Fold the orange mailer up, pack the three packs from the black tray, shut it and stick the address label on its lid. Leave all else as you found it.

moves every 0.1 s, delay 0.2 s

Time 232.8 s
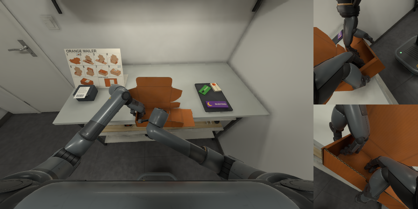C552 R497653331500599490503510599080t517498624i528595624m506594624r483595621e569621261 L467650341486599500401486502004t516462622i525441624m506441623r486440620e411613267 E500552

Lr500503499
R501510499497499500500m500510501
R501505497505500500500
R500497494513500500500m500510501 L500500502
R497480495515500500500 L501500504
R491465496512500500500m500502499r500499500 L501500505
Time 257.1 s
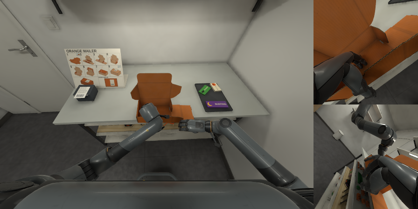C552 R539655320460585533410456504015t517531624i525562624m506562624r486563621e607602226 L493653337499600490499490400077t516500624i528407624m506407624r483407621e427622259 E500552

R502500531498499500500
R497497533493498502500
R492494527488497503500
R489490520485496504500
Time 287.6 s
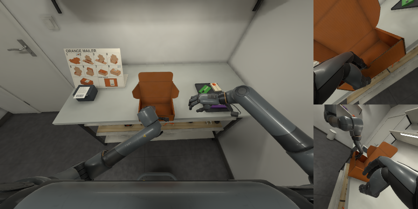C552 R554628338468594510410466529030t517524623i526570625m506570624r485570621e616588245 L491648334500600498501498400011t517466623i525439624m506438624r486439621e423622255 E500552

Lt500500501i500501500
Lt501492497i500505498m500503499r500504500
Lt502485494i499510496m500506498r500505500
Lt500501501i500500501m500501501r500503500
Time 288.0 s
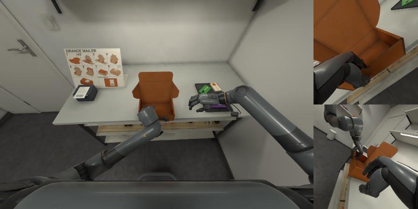C552 R554628338468594510410466529030t517524623i526570625m506570624r485570621e616588245 L491648334500600498501498400006t517463623i525440625m506440624r486441621e423622255 E500552

Lt499505502i500497501m500498501r500502499
Lt501493498i500503499m500501500r500502499
Lt502478491i499512495m500507497r500505498
Lt504472487i499515494m500509496
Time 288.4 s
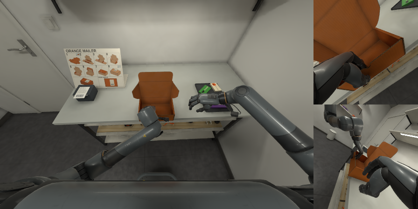C552 R554628338468594510410466529030t517524623i526570625m506570624r485570621e616588245 L491648334500600498501498400003t517462623i524442624m506442624r487444622e423622255 E500552

Lr500505498
Li499514494
hold
hold
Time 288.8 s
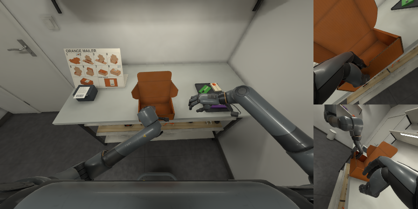C552 R554628338468594510410466529030t517524623i526570625m506570624r485570621e616588245 L491648334500600498501498400000t517458622i524444623m506444623r487445621e423622255 E500552

hold
L500499500
R500499498 L500498498
R499499497
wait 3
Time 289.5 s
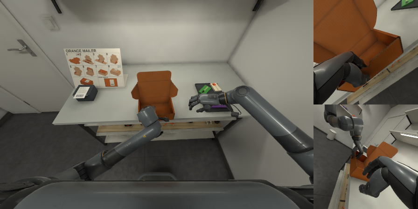C552 R554628337468594510410466528030t517524623i526570625m506570624r485570621e616588244 L491648334500600498501498400000t517458622i524444623m506444623r487445621e423622255 E500552

L497500501500504500500
L495499502500508500500
L497499502500506500500
hold
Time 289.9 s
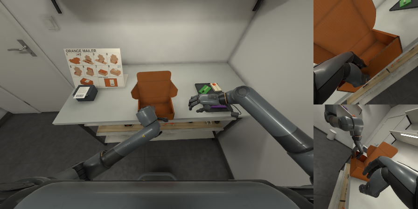C552 R554628337468594510410466529030t517524623i526570625m506570624r485570621e616588244 L490648334500600498497498400000t517458622i524444623m506444623r487446621e422622255 E500552

L500500500
hold
B501500500
B509500500
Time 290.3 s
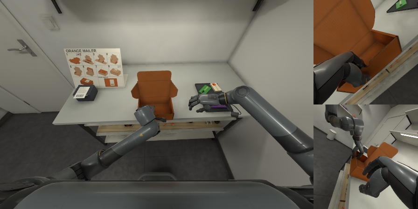C552 R554628337468594510410466529030t517524623i526570625m506570624r485570621e617588244 L490648335500600498493498400000t517458622i524444624m506445623r487446620e421621255 E500552

B523500500
B537500500
B547500500
B553500500
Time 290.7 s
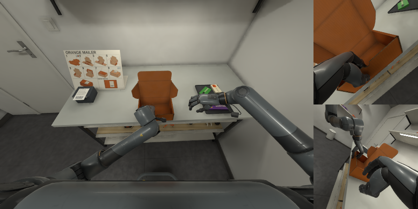C551 R554627338468594510410466528030t517524623i526570625m506570624r485570621e617588244 L490647335500600499493499400000t517458622i524444623m506445623r487446621e421621255 E500552

B553500500
B546500500
B535500500
B521500500
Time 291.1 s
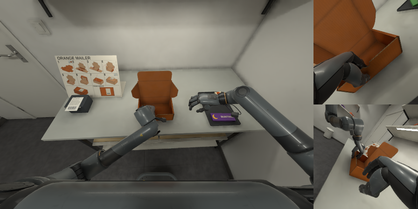C552 R554628337468594509410466529030t517524623i526570625m506570624r485570621e616588241 L490648334500600498493498400000t517458622i524444623m506445623r487446621e420621252 E500552

hold
hold
hold
Lt503477488i499516493
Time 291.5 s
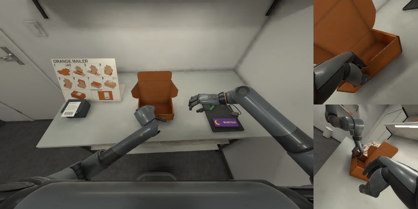C552 R554628337468594509410466529030t517524623i526570625m506570624r485570621e616588243 L490648334500600498493498400000t517458622i524444623m506445623r487446621e420621254 E500552

hold
hold
hold
hold
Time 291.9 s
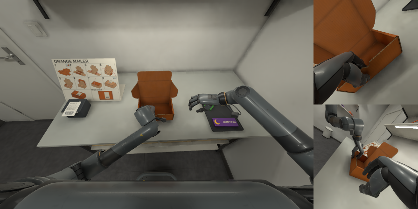C552 R554628337468594510410466529030t517524623i526570625m506570624r485570621e617588244 L490648334500600498493498400000t517458622i524444623m506445623r487446621e420621255 E500552

R514503497498510498500t500497500i500503500m500503500r500503500 L500502499t502487495i499509497m500503499r500502499
R529508495495520497500 L500504500t500499500i500501500m500501500r500501500
R534510494495524496500t500494500i500505500m500505500r500505500 L500504500t500501500i500499500m500499500r500499500
R534510494495524496500t500497500i500502500m500502500r500502500 Lt500499500i500500499m500500499r500499500
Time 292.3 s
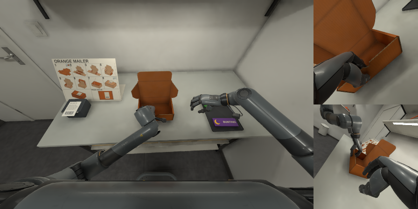C552 R558629336471595511413469539032t517523623i526571625m506571624r485571621e618587242 L490648334500600498493498400000t517458622i524444624m506444623r487446621e421621255 E500552

R533510495494524496500t500494500i500505500m500505500r500505500 L500503499t500500499i500500499m500499500
R533509495494524496500t500498500i500502500m500502500r500502500 L500501500
R533509495495523495500t500494500i501506500m500506500r499506500 L500490500500498500500t500505499i500495500m500494500r499494500
R533509495495523495500t500498500i500502500m500502500r500502500 L500476501501496500500t500507500i500495501m500495500r499493500
